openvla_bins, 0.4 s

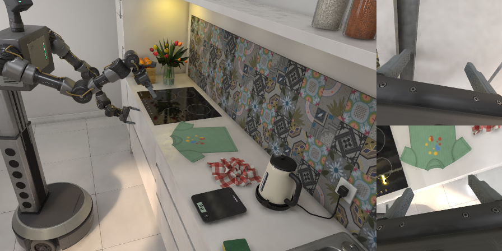R -194 -187 1512, 43 71 56, 26 50 -83, 110. L -411 -70 2208, 85 20 49, -39 85 35, 110. Base. Camera 1323, 6 -87 -50

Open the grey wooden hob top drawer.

128 128 128 128 128 128 255 129 128 129 128 128 127 255 128 128 128
